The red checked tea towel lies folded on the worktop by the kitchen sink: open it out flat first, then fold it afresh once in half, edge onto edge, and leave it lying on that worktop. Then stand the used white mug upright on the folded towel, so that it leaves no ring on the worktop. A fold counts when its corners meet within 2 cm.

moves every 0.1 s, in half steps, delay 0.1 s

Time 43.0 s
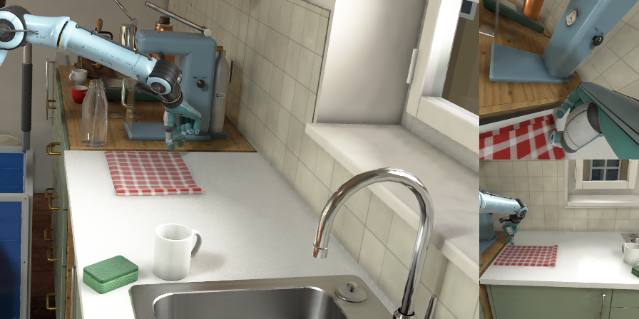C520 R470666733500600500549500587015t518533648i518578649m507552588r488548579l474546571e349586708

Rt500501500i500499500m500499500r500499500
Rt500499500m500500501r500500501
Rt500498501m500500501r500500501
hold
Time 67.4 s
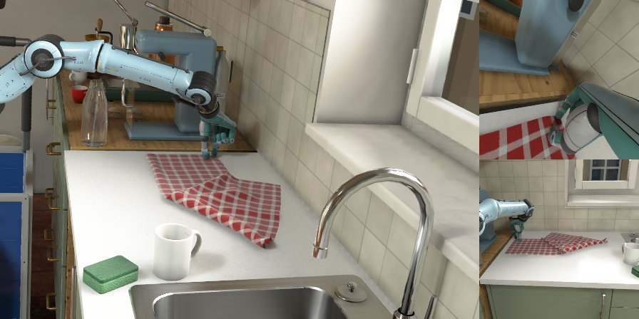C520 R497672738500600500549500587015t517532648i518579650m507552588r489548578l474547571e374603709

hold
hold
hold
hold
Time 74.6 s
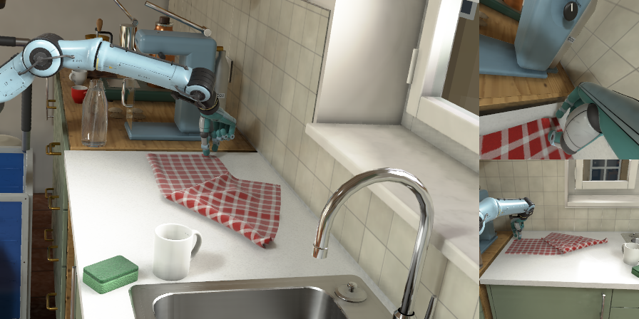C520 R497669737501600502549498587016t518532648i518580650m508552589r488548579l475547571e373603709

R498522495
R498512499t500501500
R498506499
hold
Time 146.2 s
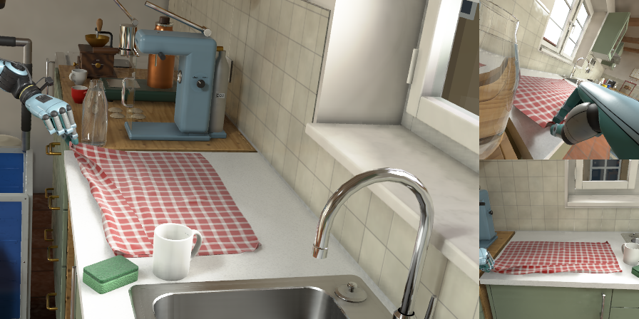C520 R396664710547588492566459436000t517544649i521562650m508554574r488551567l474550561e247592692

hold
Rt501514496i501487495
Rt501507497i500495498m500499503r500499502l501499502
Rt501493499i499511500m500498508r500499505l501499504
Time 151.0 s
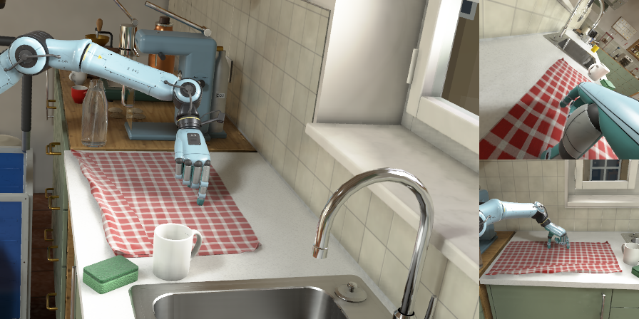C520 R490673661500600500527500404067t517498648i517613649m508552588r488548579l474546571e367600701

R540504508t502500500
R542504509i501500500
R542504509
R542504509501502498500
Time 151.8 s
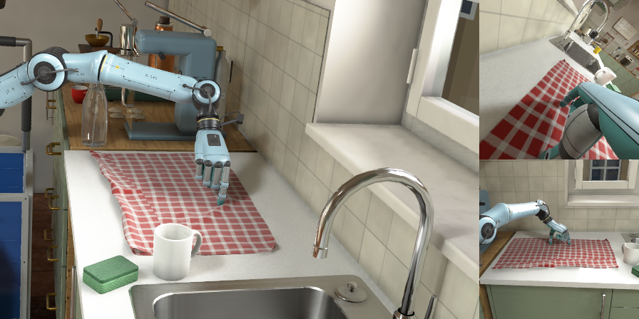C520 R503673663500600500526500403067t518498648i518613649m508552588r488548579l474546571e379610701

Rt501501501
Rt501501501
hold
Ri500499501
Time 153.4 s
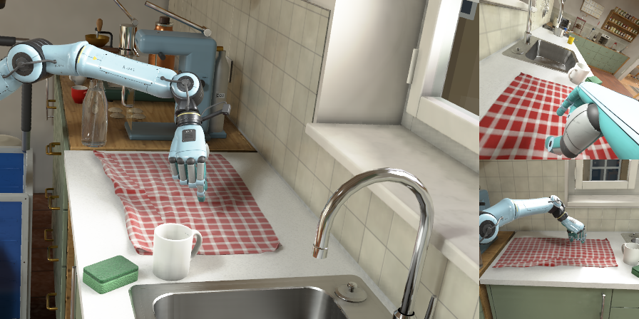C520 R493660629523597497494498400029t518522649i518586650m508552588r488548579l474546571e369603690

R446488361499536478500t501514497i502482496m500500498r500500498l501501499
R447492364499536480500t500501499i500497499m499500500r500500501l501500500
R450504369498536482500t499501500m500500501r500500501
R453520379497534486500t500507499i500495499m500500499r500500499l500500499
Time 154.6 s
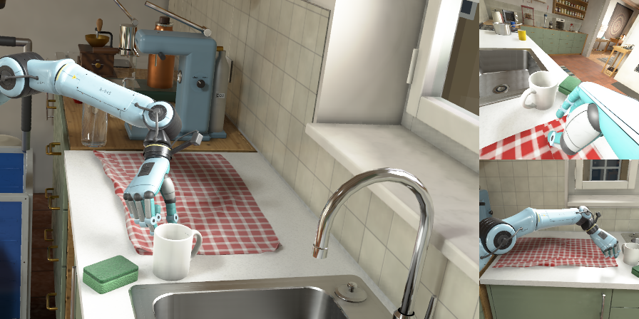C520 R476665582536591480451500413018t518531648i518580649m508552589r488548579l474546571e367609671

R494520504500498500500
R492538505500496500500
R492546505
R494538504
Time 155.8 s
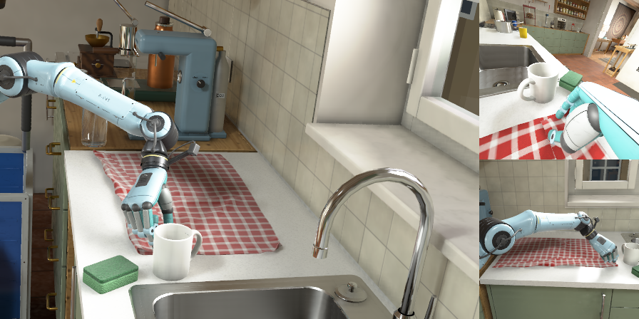C520 R476672583536591481453500412013t518534648i518578649m508552589r488548579l474546571e367609672

Rt500503500i500496500
Rt500503500i500495500
Rt499504500i500495500
Rt500504500i501495500
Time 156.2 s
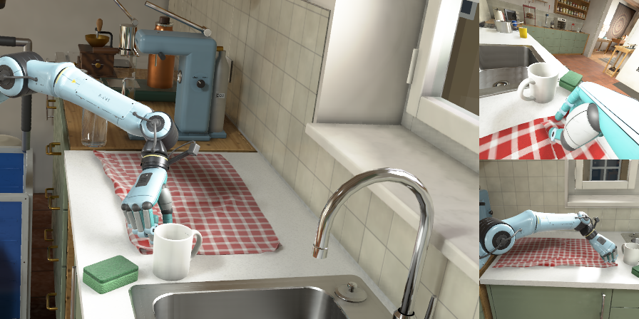C520 R476672583536591481453500412007t518538648i518573649m508552589r488548579l474546571e367609672

Rt500504500i501495500
Rt500504500i501495500
Rt500504500i500495500
Rt500504500i500494500
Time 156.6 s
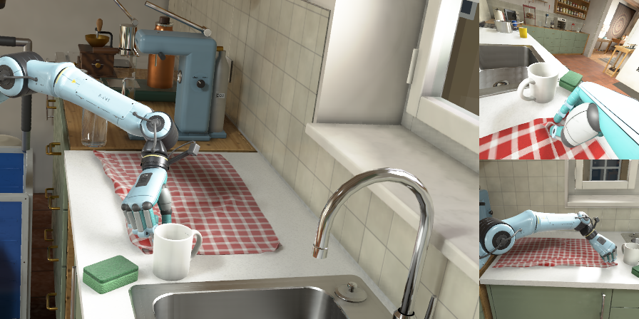C520 R476672583536591481453500412000t518543648i519566650m508552589r488548579l474546571e367609672

Rt500505500i501494500
Rt500505500i501493499
Rt500505500i501494498
Rt500503499i500497499
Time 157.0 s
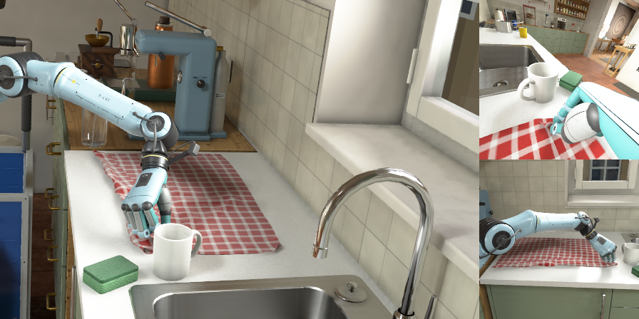C520 R476672583536591481453500412000t518546649i520563650m508552589r488548579l474546571e367609672

Rt500507498i501492498m500500499r500500499l501500499
Rt501511496i502488496m500500496r500500497l501500497
Rt501514495i502486495r500500496
Rm500500496r500500496l501500497
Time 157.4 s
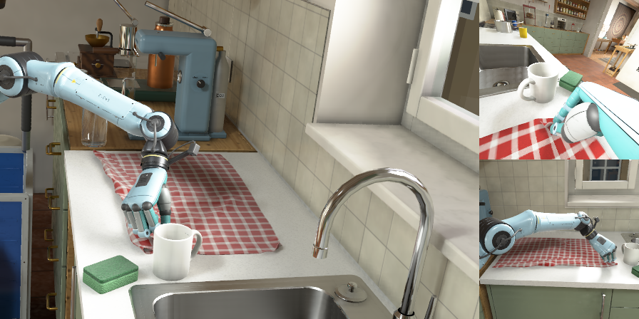C520 R476672583536591481453500412000t518546649i520562650m508552586r488548576l475546569e367609672

Rm500500496r500500497l501501497
Rm500500496r500500497l501501497
Rm500500496r500500497l500501497
Rm500500496r500501497l500500497
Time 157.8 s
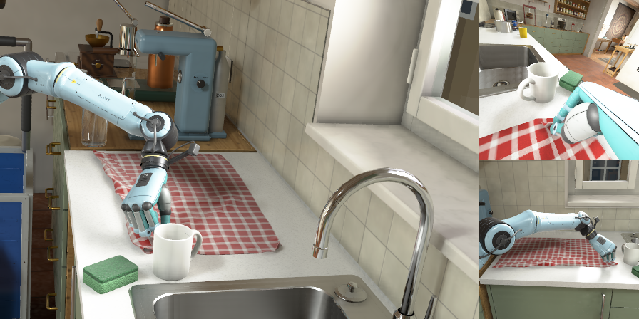C520 R476672583536591481453500412000t518546649i520562650m508552581r489548572l475547565e367609672

Rm500500496r500501497l500500497
Rm500500497r500501497l500501497
Rm500501497
Rr499501498l500501499
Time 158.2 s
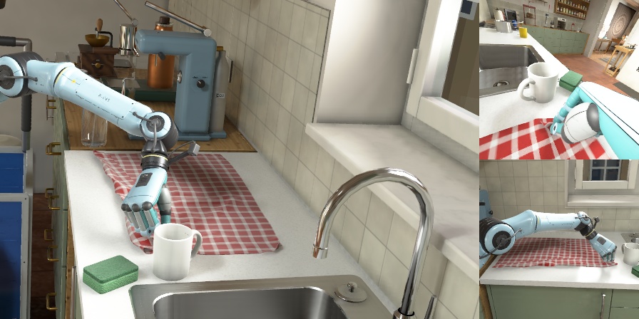C520 R476672583536591481453500412000t518546649i520562650m508553576r489549568l474548561e367609672

Rr499502499l500501499
Rl500501499
Rr500502499
hold
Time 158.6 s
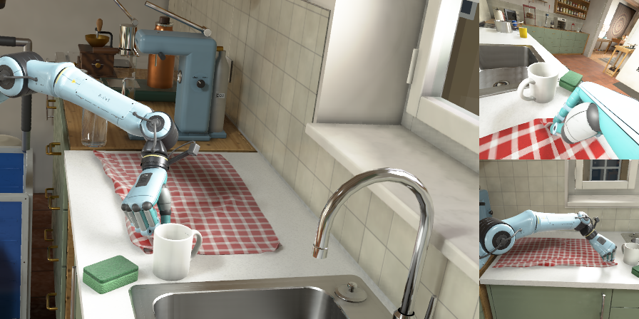C520 R476672583536591481453500412000t518546649i520562650m508553575r488550567l474549560e367609672

hold
R490482498498492495500
R484460498495482490500
R474442497493474485500
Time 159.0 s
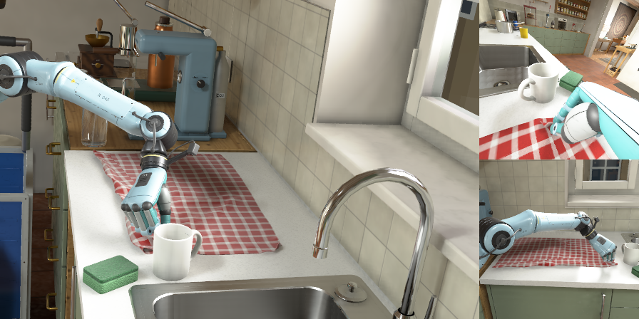C520 R475671583537591481454500411000t518546649i520562650m508553575r488551566l474549560e366608672

R469438497493470483500
R463442495494466481500
R460444494495466479500
R462454495494468481500
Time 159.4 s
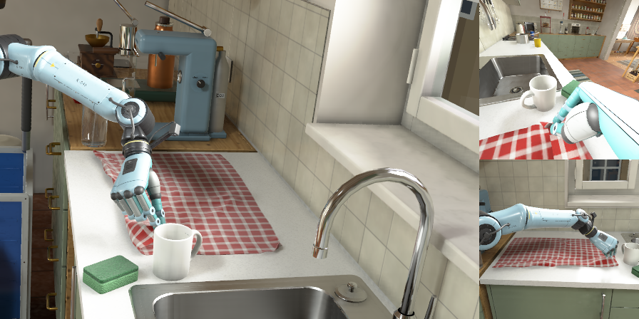C520 R471660582550585486472500404000t518546649i520562650m508553575r488551566l474549560e351597675

R468462495495474483500t501513496
R480476497
R488488498498492493500
hold
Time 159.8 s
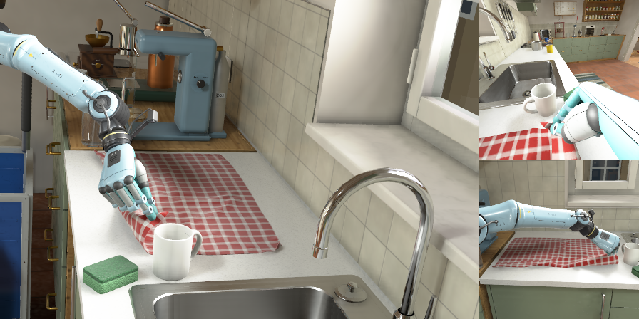C520 R467655582558581490484500401000t518546649i520562650m508553575r488551566l474549560e343593677

R496500499
hold
hold
hold
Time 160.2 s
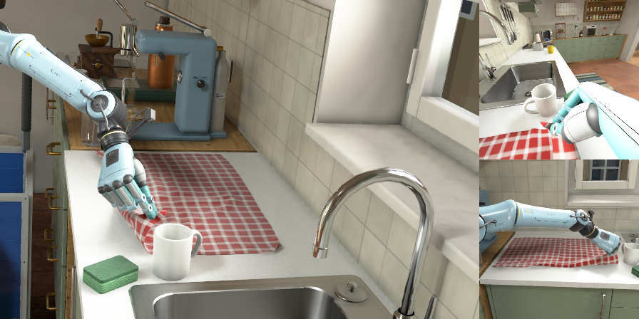C520 R467655582558581490484500401000t518546649i520562650m508553575r488551566l474549560e342593677

hold
hold
R498498499500498500500
R492482497500490494500
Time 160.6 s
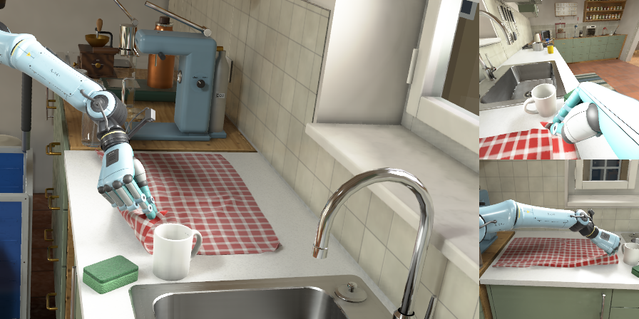C520 R467655582558581490484500401000t518546649i520562650m508553575r488551566l474549560e342593677

R489462496501482485500
R482442491501474479500
R480430491501470475500
R478432490499468474500
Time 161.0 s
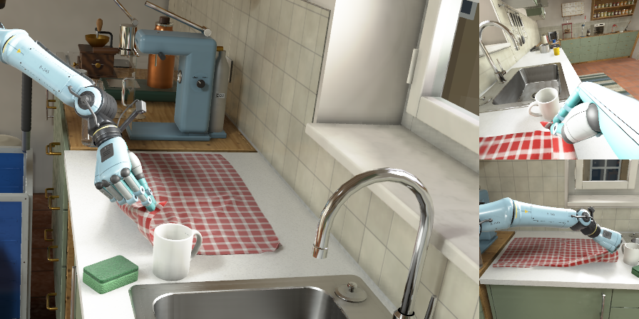C520 R466648582565576497494501400000t518546648i520562650m508553575r488551566l474549560e339590677

R476438489499470474500
R475446487500474477500
R474456484502476477500
R471460481503476480500
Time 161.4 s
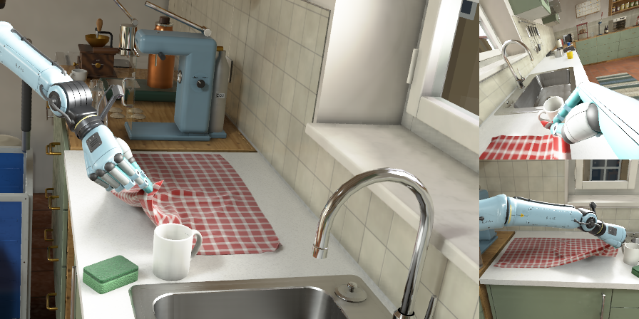C520 R463637581575566509511501401000t518546648i520562650m508553575r488551566l474549560e330586676

R468468478506476479500
R460470475506472477500e487536472
R455468473506470472500e486544467
R455470473505470474500
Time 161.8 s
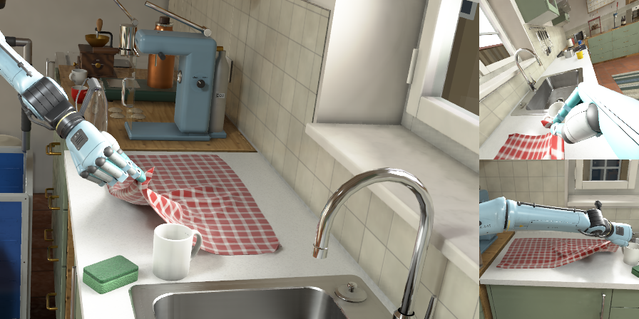C520 R458631578580556522526502403000t518546648i520562650m508553575r488551566l474549560e326590673

R462476476504474476500
R474486484
hold
R492498497501496496500
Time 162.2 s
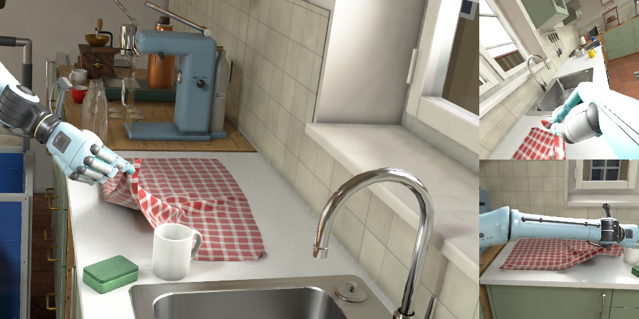C520 R454628575582548532536500407000t517546648i520562650m508553575r488551566l474549560e324594670

hold
R498502499
hold
hold
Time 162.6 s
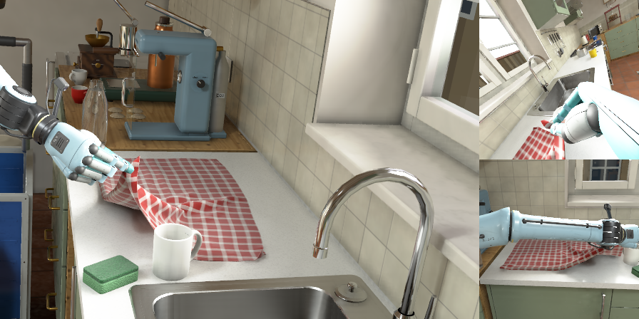C520 R453627575582547533537500407000t517546648i520562650m508553575r488551566l474549560e324594669

hold
hold
R486520491503496491500
R475540482509490482500
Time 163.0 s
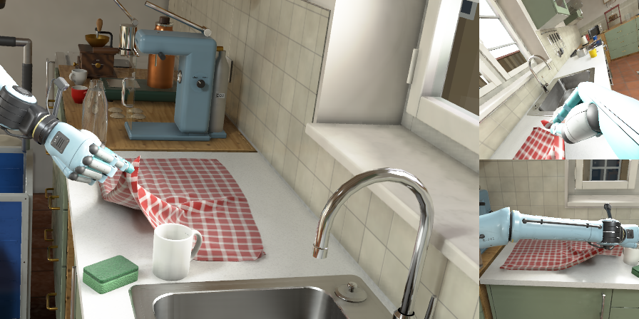C520 R453627575582546533538500407000t517546648i520562650m508553575r488551566l474549560e324595669

R462560471515486471500
R457568467517482464500
R453572466518482462500
R453576464519482460500
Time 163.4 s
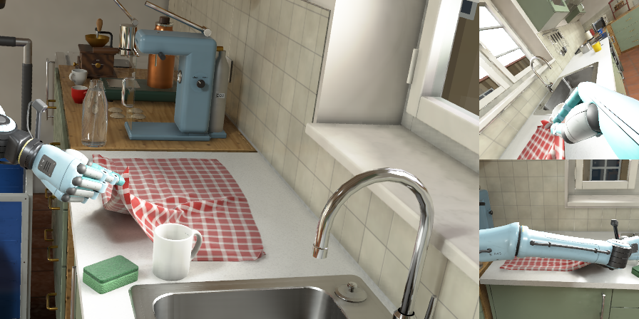C520 R447637571585529544545501411000t517546648i520562650m508553575r488551566l474549560e323603662

R453578464521482461500
R453580464523480461500
R453584466524480462500
R454584468524480464500
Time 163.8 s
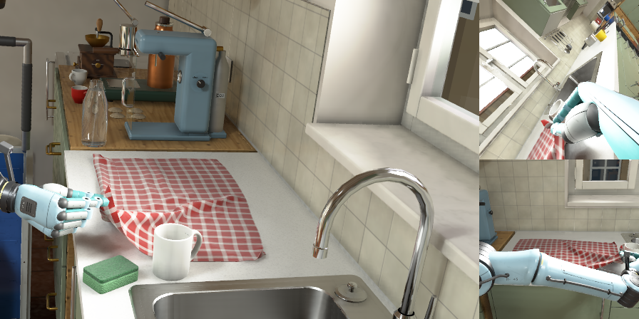C520 R440648566584505554554500416000t517546648i520562650m508553575r488551566l474549560e324614651

R461578473522482468500
R466570477521484471500
R473562482519486477500
R474558484516488478500
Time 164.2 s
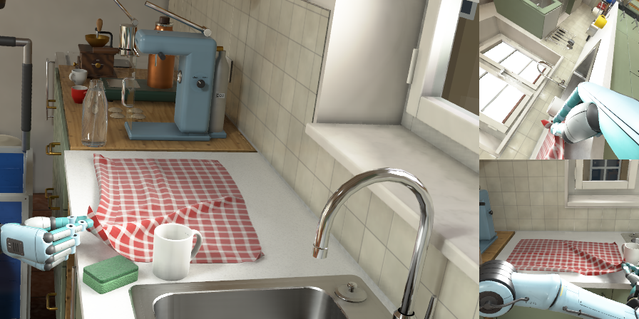C520 R435657563578487561561500421000t517546648i520562650m508553575r488551566l474549560e326623642

R475556487515490482500
R479550488512490483500
R486534493
R492520497505496493500
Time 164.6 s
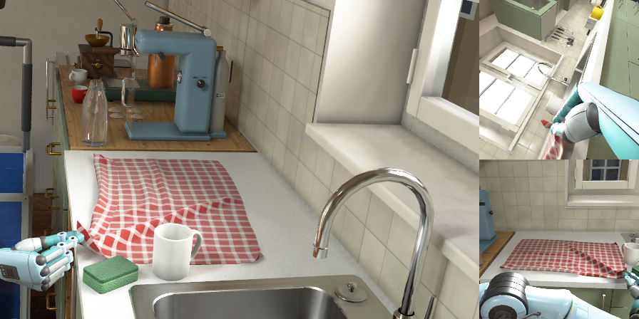C520 R431665561573475564566500425000t517546648i520562650m508553575r488551566l474549560e327632635

hold
hold
hold
hold
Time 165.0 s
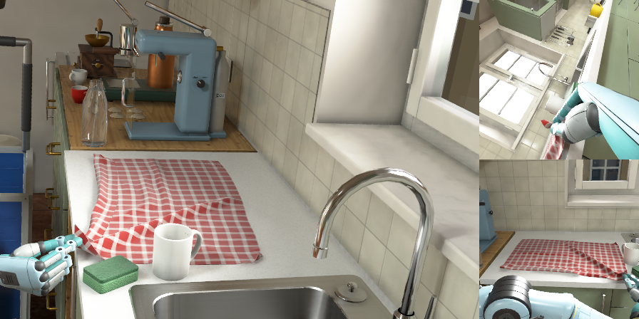C520 R431667561572472564566500425000t517546648i520562650m508553575r488551566l474549560e328635634

Rt501505498i501495498m500500503r500499502l501499502
Rt501491499i499511500m500499507r500499505l501499504
Rt500482500i498522500m500497510r500496508l501498508
Rt500480500i498523499m500499505r500498509l500498505
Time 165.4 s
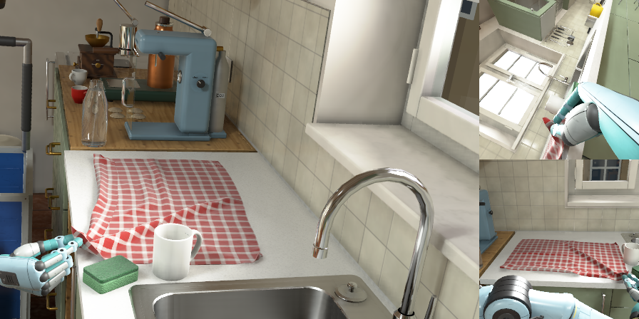C520 R431667561572472564566500425000t518542648i519567649m508552580r488550570l475548563e328635634

Rt500488500i499513499m500500503l500499502
Ri500504500m500500503r500500503l500500502
Rm500500503r500500502
Rm500500503
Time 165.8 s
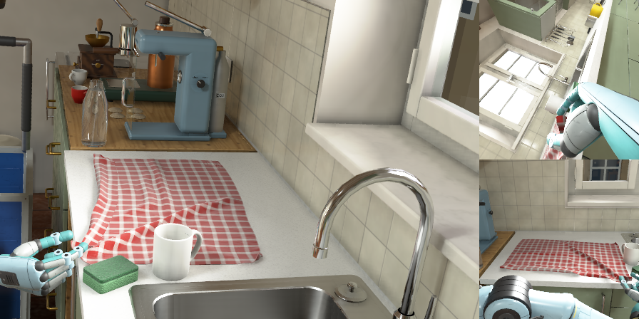C520 R431667561572472564566500425024t518526648i518586649m508551586r488548578l474547569e328635634

Ri500499500m500501502l501500502
hold
hold
R496502499
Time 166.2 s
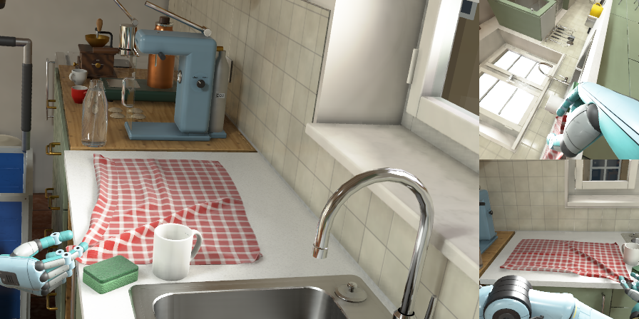C520 R431667561572472564566500425025t518526648i518585649m508552588r488548579l475547570e328635634

R491504495
R486506491
R483506489
R479504488499500502500
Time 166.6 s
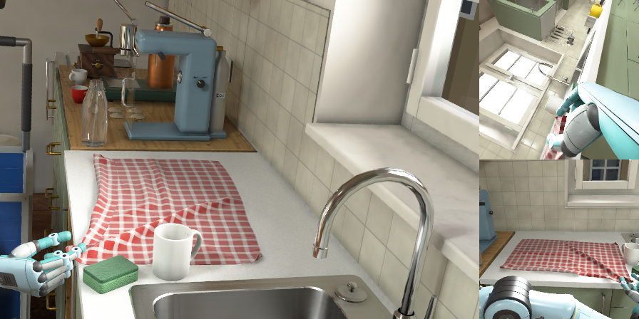C520 R429667560572472564567500425025t518526648i518585649m508552588r488548579l475547571e327635633

R468500484496502505500
R454496481492504510500
R443488481488506515500
R440476484485508518500
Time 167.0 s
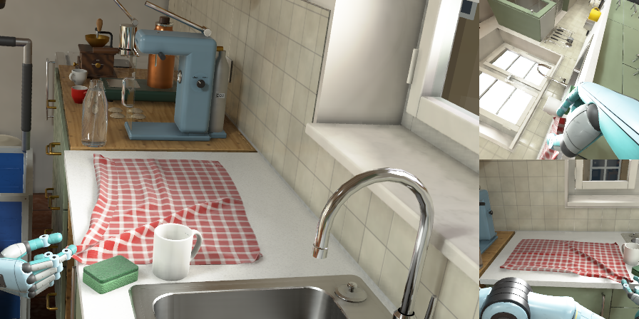C520 R424667557573476564565500424025t518526648i518585649m508552588r488548579l475547571e325634633

R436454494481510523500
R437434503478512526500
R443428509478510526500
R455438511481510523500
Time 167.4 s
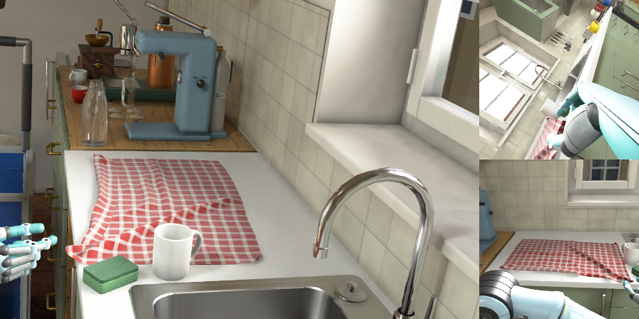C520 R414659557580495560560500420025t518526648i518585649m508552588r488548579l475547571e316622640

R472460507488506517500
hold
hold
hold
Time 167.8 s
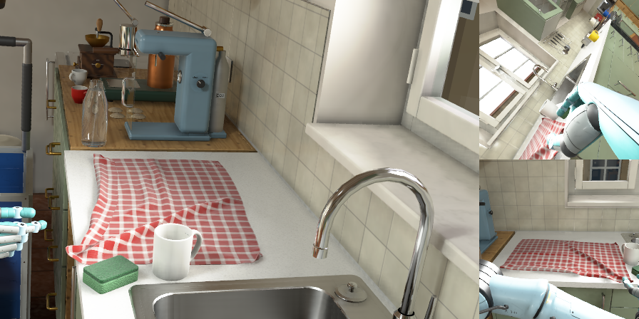C520 R411654558581504558558500419025t518526648i518585649m508552588r488548579l475547571e313616645

hold
hold
R503494516495502507500t500496500i500504500
R510484536489506517500t500493500i500507500
